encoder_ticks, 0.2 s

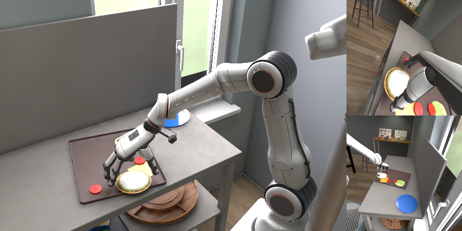R joints -2 14 116 38 48 -107, 571 143 46, -1 0 -100, 51 86 -1, 136, tips 22 -16 175, 34 149 177, 9 149 178, -14 57 94, -31 55 84. Torso joints 475. Camera -138 759 907, 55 -64 -54, -75 -66 2
2024,2204,3365,2482,2591,836,136,22,-16,175,34,149,177,9,149,178,-14,57,94,-31,55,84,475

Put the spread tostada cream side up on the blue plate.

2023,2217,3368,2501,2578,820,136,22,-16,175,34,149,177,9,150,178,-14,57,94,-30,55,84,475
